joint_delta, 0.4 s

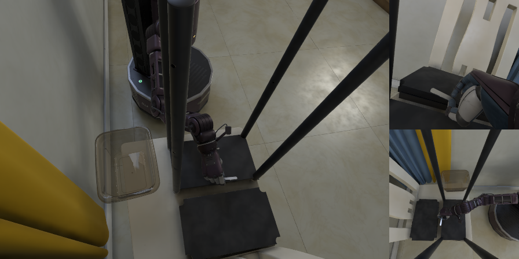R joints 46 44 3 79 15 -71 47, 606 -518 521, 54 -2 -84, 48 -81 33, 0, tips 15 28 90, 16 45 92, 5 36 57, -8 35 51, -18 34 46. Torso joints 108. Camera 602 -785 1234, -22 45 -86, 83 55 8

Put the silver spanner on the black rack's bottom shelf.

R467509508562601483446499t500506498i500495497m500501499r500501498l500501498
